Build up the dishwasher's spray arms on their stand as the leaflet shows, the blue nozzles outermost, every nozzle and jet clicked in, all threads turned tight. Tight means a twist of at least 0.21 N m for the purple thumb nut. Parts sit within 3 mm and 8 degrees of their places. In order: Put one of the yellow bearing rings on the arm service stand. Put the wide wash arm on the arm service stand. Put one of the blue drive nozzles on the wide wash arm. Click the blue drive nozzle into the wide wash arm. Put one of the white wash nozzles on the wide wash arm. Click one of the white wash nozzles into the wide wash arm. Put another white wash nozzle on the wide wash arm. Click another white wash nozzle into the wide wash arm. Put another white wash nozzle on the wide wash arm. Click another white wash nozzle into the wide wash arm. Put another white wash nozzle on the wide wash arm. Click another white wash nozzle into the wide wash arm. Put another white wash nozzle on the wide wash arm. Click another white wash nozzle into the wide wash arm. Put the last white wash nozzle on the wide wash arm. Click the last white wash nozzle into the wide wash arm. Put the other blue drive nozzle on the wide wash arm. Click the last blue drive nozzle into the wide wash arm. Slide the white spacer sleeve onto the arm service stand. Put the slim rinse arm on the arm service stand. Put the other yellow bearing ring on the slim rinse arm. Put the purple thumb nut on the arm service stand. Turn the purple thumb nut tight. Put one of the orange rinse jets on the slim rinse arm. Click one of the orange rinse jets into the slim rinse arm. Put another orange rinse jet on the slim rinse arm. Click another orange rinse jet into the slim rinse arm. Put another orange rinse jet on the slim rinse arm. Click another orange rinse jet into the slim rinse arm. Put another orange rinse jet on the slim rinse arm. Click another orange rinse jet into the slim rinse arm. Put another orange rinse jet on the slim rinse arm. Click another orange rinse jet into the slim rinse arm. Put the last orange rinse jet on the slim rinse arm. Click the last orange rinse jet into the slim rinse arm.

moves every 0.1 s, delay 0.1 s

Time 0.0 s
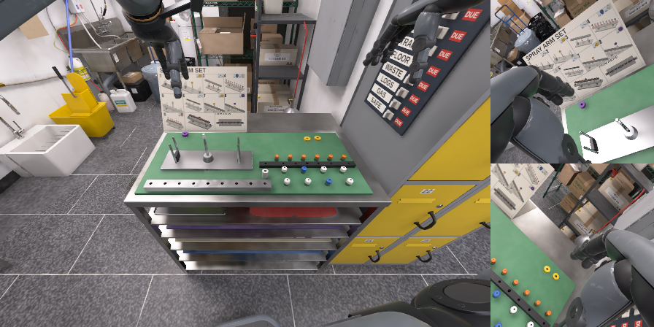C545 R580528351500600500482500598096t517487622i529606624m506607625r482607621e622539269 L463540360500600500518500402096t517513622i529394623m506393625r482393621e404522280 E489544

hold
R498501498500498500500t500506502i499494501m500494500r501494500
R496503494500496500500t500511502i499489501m500488500r501488500
R494509488500491500500t500512501i499489501m500488500r501488500
R492516482500487500500t500512500i499488500m500488500r501489500
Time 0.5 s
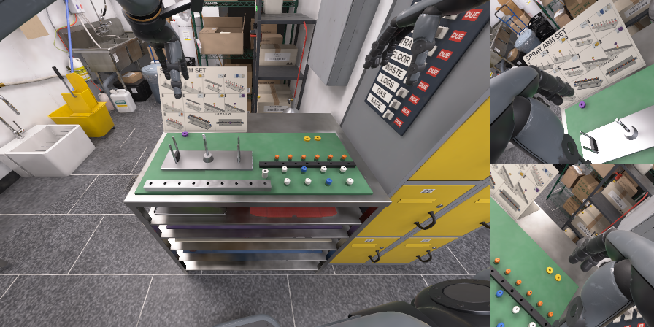C545 R578530348500600500475500597082t517497624i528595625m506596625r483596621e623544270 L463540360500600500518500402096t517513622i529394623m506393625r482393621e404522280 E489544

R495527477499485500500t500510500i499488500m500488500r501488500
R500538473499485500500t500511500i499489500m500488500r501488500e504547488
R506545473499488499500t500513500i499489500m500488500r501488500e505545476
R511548475498492499500t500511500i499488500m500488500r501488500e504540469
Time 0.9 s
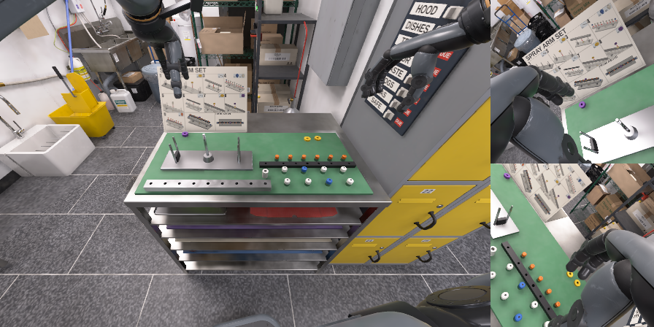C545 R578545337500600500456500590054t517511624i527581625m506582625r484581621e624564266 L463540360500600500518500402096t517513622i529394623m506393625r482393621e404522279 E489544

R514549477498495499500t500510500i499489500m500489500r501489500e503537461
R515550479498496499500t500508500i499494500m500495500r500495500e498537462
R515549480498496499500t500502500i500497500m500496500r500497500e497532457
R516549481498496499500t500503500e495526455
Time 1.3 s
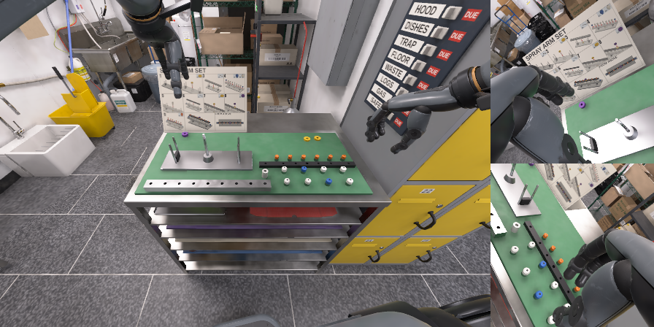C545 R585567328501600499450502586034t517521624i526571625m506572625r485572621e623580249 L463540360500600500518500402096t517513622i529394623m506393625r482393621e404522280 E489544

R516549480498496499500t500504499i500496499m500497499e490527457
R515549480499496499500t500502500i500500499m500499500
R515549480499497499500i500501500
R515549480499497499500m500501500
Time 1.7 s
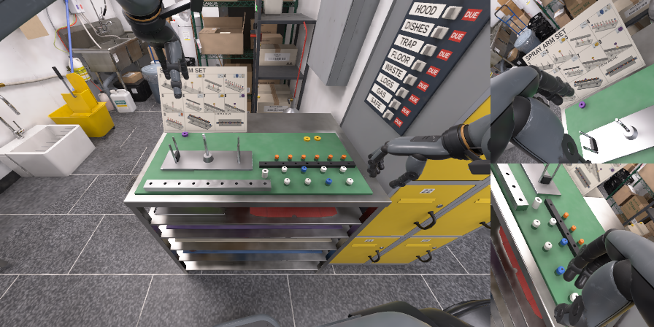C545 R592589320502600497445504584030t517523624i526570624m506570625r485571621e617592231 L463540360500600500518500402096t517513622i529394623m506393625r482393621e404522280 E489544

R515549480498496499500
R514548480498497499500
R512549479498498499500
R511549478497498499500
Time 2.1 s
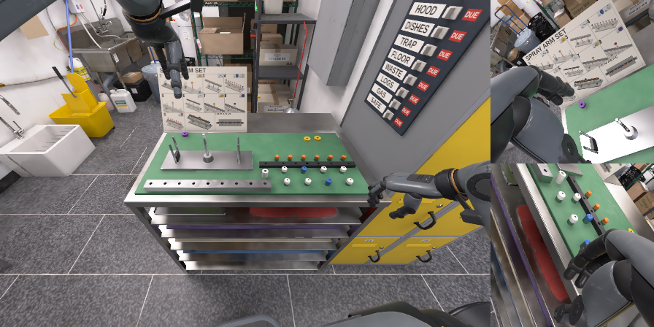C545 R598610311504600495442506581031t517523624i526571625m506571624r485571621e608598215 L463540360500600500518500402096t517513622i529394623m506393625r482393621e404522280 E489544

R510549477496499498500
R508549477496500498500e477506475
R505548476496501497500e476506477
R503548475495501497500
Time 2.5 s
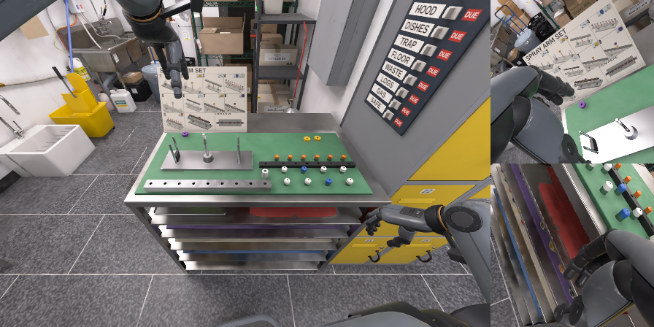C545 R601632300506599489442513580031t517523624i526571625m506571624r485571621e598600203 L463540360500600500518500402096t517513622i529394623m506393625r482393621e404522280 E489544

R502548474494502497500
R500548473493503497500
R498547473493504496500
R496546472492504496500
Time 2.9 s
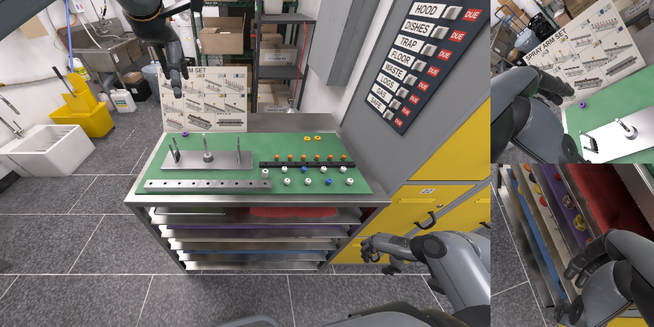C545 R602653288510597479446524581031t517523624i526571625m506571624r485571621e591598195 L463540360500600500518500402096t517513622i529394623m506393625r482393621e404522280 E489544

R494545471491505496500
R492545471491506495500
R491546471490506495500e481505493
R490545471490506495500
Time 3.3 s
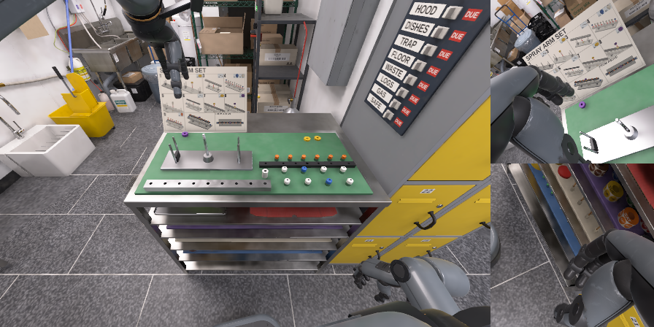C545 R599673275514592464455539580031t517523624i526571625m506571624r485571621e584599191 L463540360500600500518500402096t517513622i529394623m506393625r482393621e404522280 E489544

R490545471491506495500
R491545470491506495500
R491545471490507496500
R491545471490506496500e491509504
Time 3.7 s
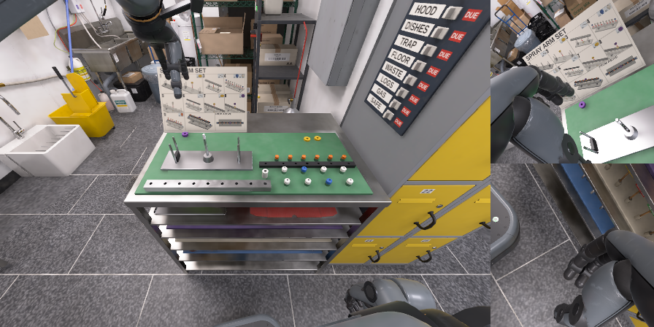C545 R595692262516585449466553578031t517523624i526571625m506571624r485571621e578602191 L463540360500600500518500402096t517513622i529394623m506393625r482393621e404522280 E489544

R491546470490506495500e492509506
R491546470491506495500e493510508
R491546471491506495500e500509511
R491546470490506495500e499512514
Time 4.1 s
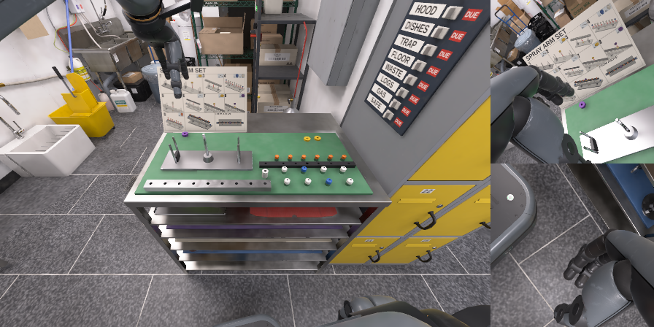C545 R591712248516575435477566571031t517523624i526571625m506571624r485571621e576606194 L463540360500600500518500402096t517513622i529394623m506393625r482393621e404522280 E489544

R492544471491505495500e495514516
R492542473491505496500e500513518
R493534478493504497500e501511517
R496524484495503497500
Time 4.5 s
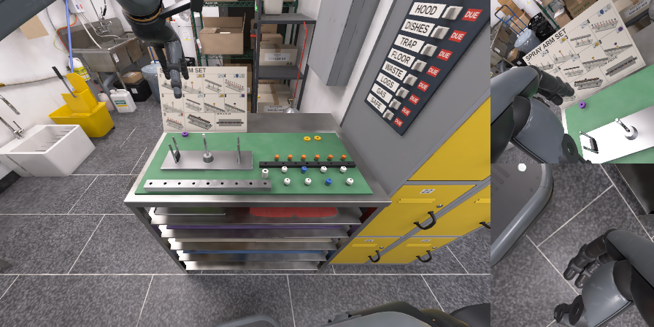C545 R588730236515564425486577563031t517523624i526571625m506571624r485571621e575612202 L463540360500600500518500402096t517513622i529394623m506393625r482393621e404522280 E489544

R497513491
R499505497500501500500
hold
R500500500500500500500
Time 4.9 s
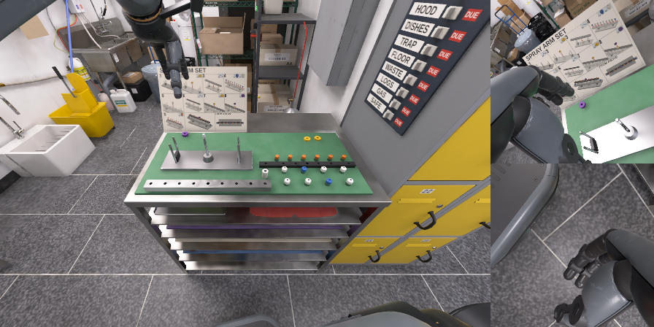C545 R587733234514562423488578561031t517523624i526571625m506571624r485571621e574614204 L463540360500600500518500402096t517513622i529394623m506393625r482393621e404522280 E489544

hold
R500498500 L500498500
R500493500e501494500 L500494500e500494500
R500488500e501487501 L500488499e500487500
R500483500e500482501 L500482499e499482500
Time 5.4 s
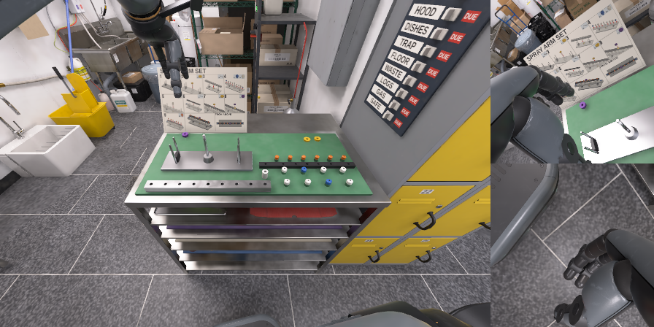C545 R587733234514562423488578561031t517523624i526571625m506571624r485571621e574613204 L463540360500600500518500402096t517513622i529394623m506393625r482393621e404522280 E489544

R500478500e500479499 L500477500e500479500
R500473500e500476496 L500473500e502476500
R500475499e500477497 L500476500e501478500
R500477500e500478499 L500478500e500479500
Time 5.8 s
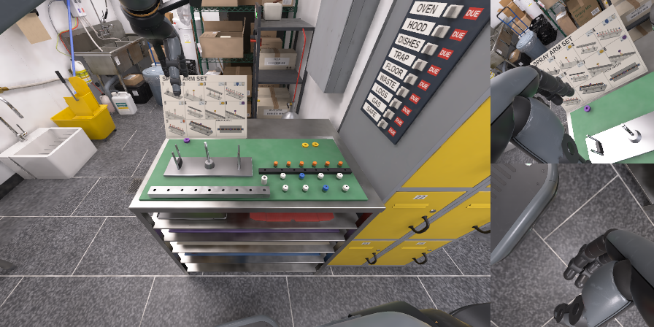C545 R587731234514562423488578561031t517523624i526571625m506571624r485571621e574613203 L463538360500600500518500402096t517513622i529394623m506393625r482393621e404522280 E489544

R500479500e500479500 L500479500e500479500
R500479501e500479500 L500478500e500479500
R500481500e500480501 L500480500e500480500
R500480500e500480501 L500481500e500480500
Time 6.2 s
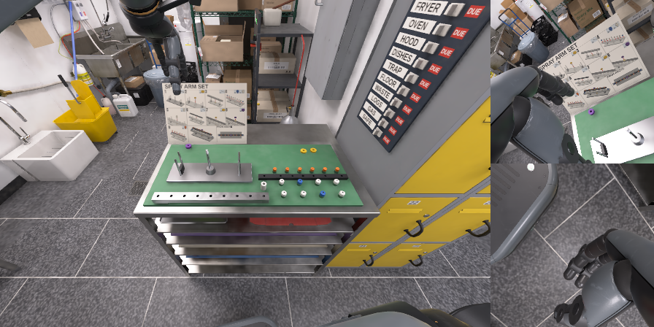C545 R587731234514562423488578561031t517523624i526571625m506571624r485571621e574613203 L463538360500600500518500402096t517513622i529394623m506393625r482393621e404522280 E489544

R500480500e500480500 L500480500e500479500
R500480500e500480500 L500479500e500479500
R500480500e500480500 L500480500e500480500
R500481500e500480501 L500481500e499481500
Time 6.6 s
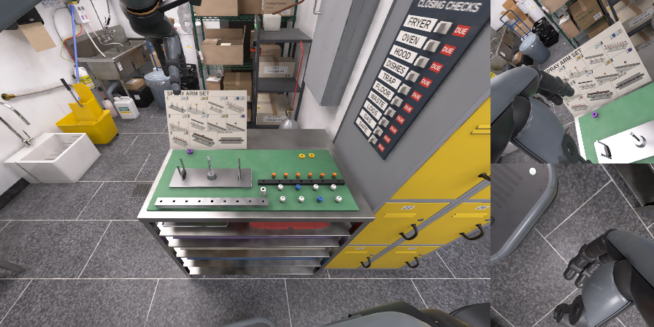C545 R587731234514562423488578561031t517523624i526571625m506571624r485571621e574613203 L463538360500600500518500402096t517513622i529394623m506393625r482393621e404522280 E489544

R500480500e500479500 L500480500e500480500
R500479500e500480500 L500480500e500480500
R500479500e500480500 L500480499e500480500
R500482500e500481502 L500482499e499481500
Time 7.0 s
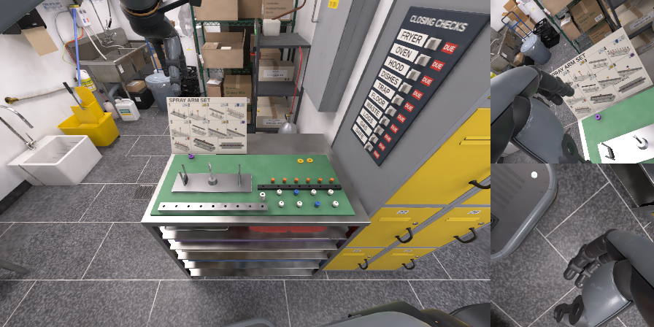C545 R587731234514562423488578561031t517523624i526571625m506571624r485571621e574613203 L463539360500600500518500402096t517513622i529394623m506393625r482393621e404522280 E489544

R500487500e499484505 L500487500e498483500
R500494500e499491504 L500493500e499490500
hold
hold
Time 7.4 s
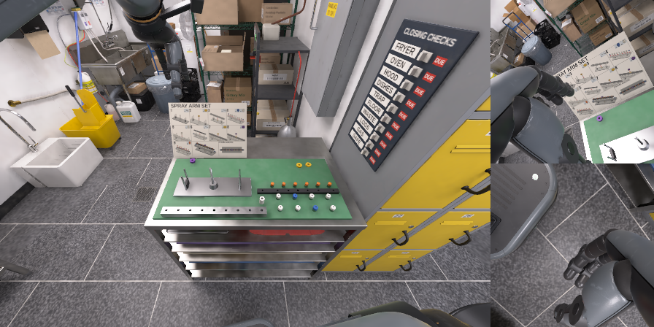C545 R587734234514562423488578561031t517523624i526571625m506571624r485571621e574614204 L463541360500600500518500402096t517513622i529394623m506393625r482393621e404523280 E489544

hold
L500499500
hold
B500500497
B500500488
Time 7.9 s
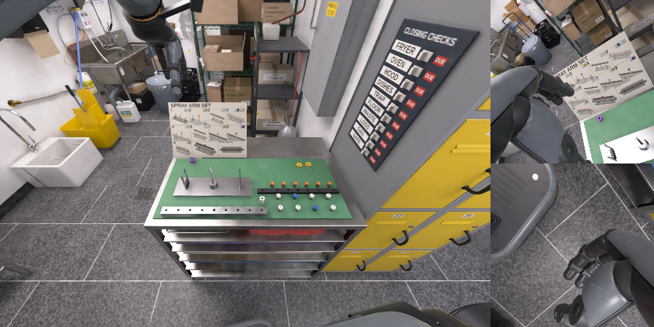C545 R587733234514562423488578561031t517523624i526571625m506571624r485571621e574614204 L463540360500600500518500402096t517513622i529394623m506393625r482393621e404522280 E489544

B500500476
L502500500 B500500463
B500500453
R501500499 B500500443
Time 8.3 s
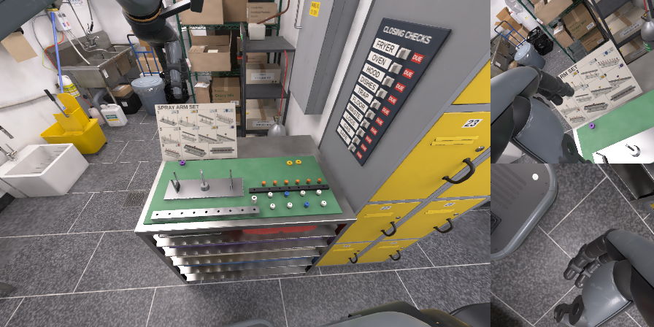C545 R587733234514562423488578561031t517523624i526571625m506571624r485571621e574614204 L463540360501600500518500402096t517513622i529394623m506393625r482393621e404522280 E489544

L502499500 B500500436
B500500430
B500500426
L501500500 B500500422
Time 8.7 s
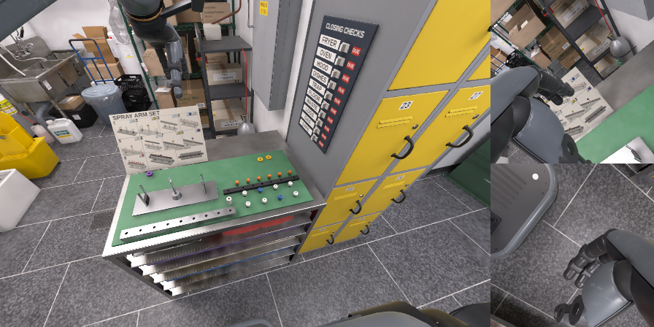C545 R587733233514562423488578561031t517523624i526571625m506571624r485571621e574614204 L463540360500600500518500402096t517513622i529394623m506393625r482393621e404522280 E489544

B500500421
B500500422
B500500424
B500500428
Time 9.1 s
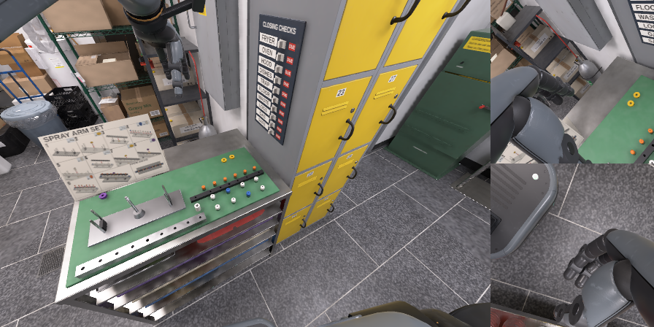C545 R587733233514562423488578561031t517523624i526571625m506571624r485571621e574614204 L464540360500600500518500402096t517513622i529394623m506393625r482393621e404522280 E489544

B500500435
B500500443
B500500453
L498499500 B500500463
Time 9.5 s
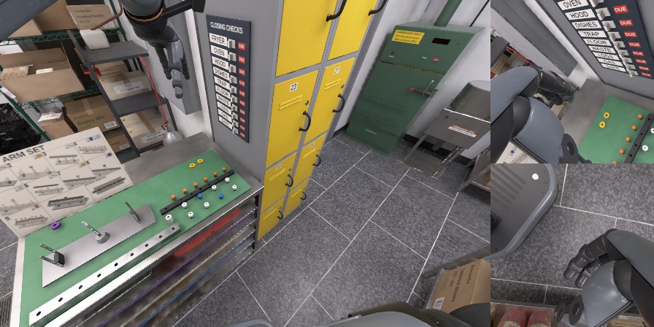C545 R587733233514562423488578561031t517523624i526571625m506571624r485571621e574614204 L464540360500600500518500402096t517513622i529394623m506393625r482393621e404522280 E489544

B500500474
L498500499 B500500486
R499499501 L498500499 B503500496
B512500500
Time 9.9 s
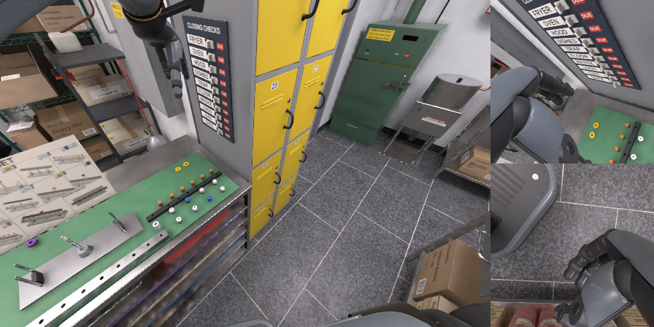C544 R587733234514562423488578561031t517523624i526571625m506571624r485571621e574614204 L463540360500600500518500402096t517513622i529394623m506393625r482393621e404522280 E489544

L498500501 B526500501
B540500501
B550500500
B557500500
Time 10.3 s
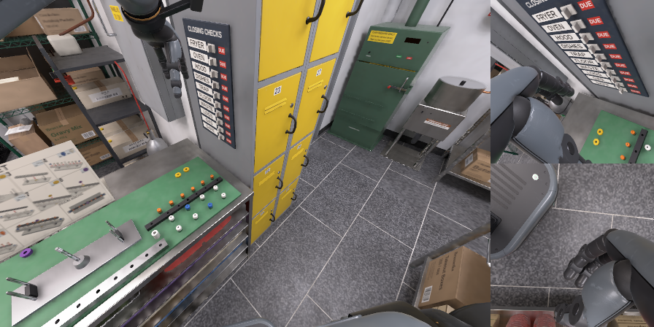C544 R587733234514562423488578561031t517523624i526571625m506571624r485571621e574614205 L463540360500600500518500402096t517513622i529394623m506393625r482393621e404522281 E489544

B560500500
B559500500
B553500500
B544500500
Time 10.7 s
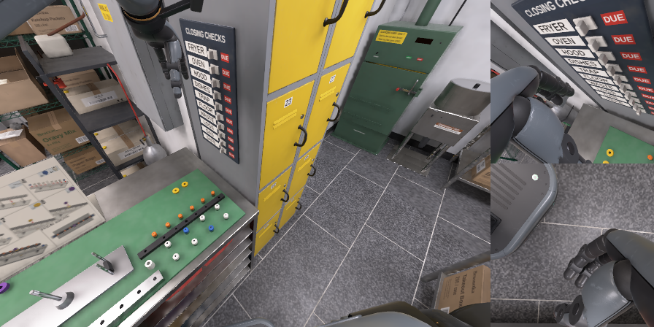C545 R587733233514562423488578561031t517523624i526571625m506571624r485571621e574614203 L463540360500600500518500402096t517513622i529394623m506393625r482393621e404522279 E489544

B531500500
B517500499
R501500497 B505500504
B500500518
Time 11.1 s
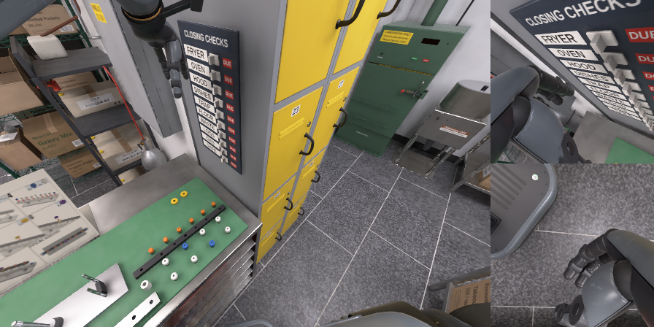C545 R587733233514562423488579561031t517523624i526571625m506571624r485571621e574613202 L463541360500600499518499402096t517513622i529394623m506393625r482393621e404522278 E489544

L500497494 B499500537
R499500501 B500500553
L495502503 B500500562
B500500563
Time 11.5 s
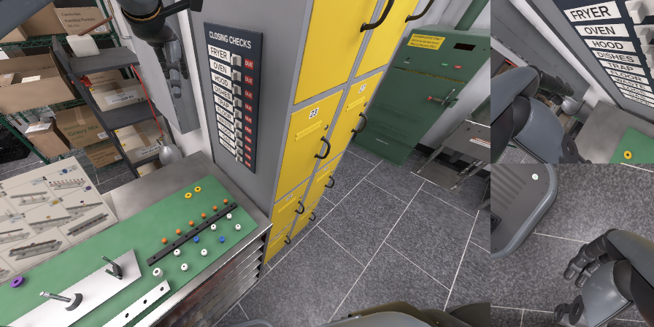C545 R587733234514562423488578561031t517523624i526571625m506571624r485571621e574614204 L463540360500600500518500402096t517513622i529394623m506393625r482393621e403522279 E489544

B500500557
B500500544
B500500526
L503500500
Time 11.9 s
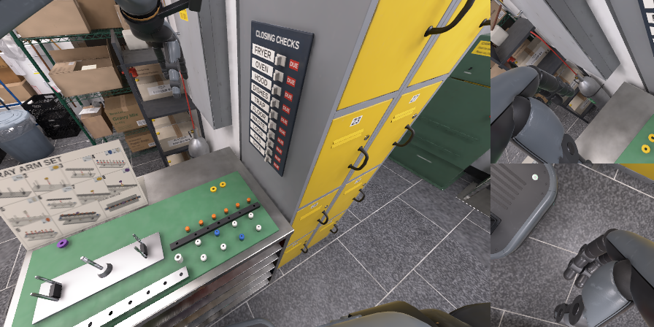C544 R587733234515562423488578561031t517523624i526571625m506571624r485571621e575614205 L463540360501600500518500402096t517513622i529394623m506393625r482393621e404522280 E489544

R501500500 L504501503
hold
hold
hold
